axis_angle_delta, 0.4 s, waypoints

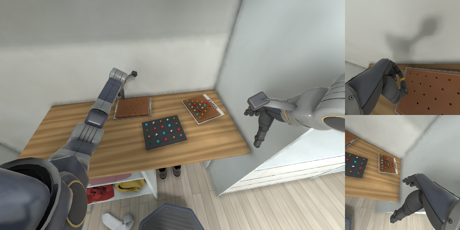R 390 -180 297, 0 0 -100, 100 2 0, 96, tips 15 -12 123, 21 106 124, 4 106 125, -13 107 122, -28 104 102. L 654 454 76, 0 0 -100, -52 -85 0, 2, tips 18 -34 106, 18 -57 108, 6 -45 63, -10 -43 55, -22 -42 50. Base. Camera 111 16 619, 65 13 -75, 19 -98 0

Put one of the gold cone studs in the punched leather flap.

right position: 0.0 0.0 0.0; rotation: 0.22 0.96 0.16 0.1
left position: 2.8 3.2 -3.3; rotation: 0.08 -0.05 1.00 6.9; gripper: 0.0; thumb: 0.1 -1.1 -0.5; index: 0.1 1.0 -0.5; middle: 0.0 0.0 0.0; ring: 0.0 0.0 0.0; little: 0.0 0.0 0.0
base: 0.0 0.0 0.0
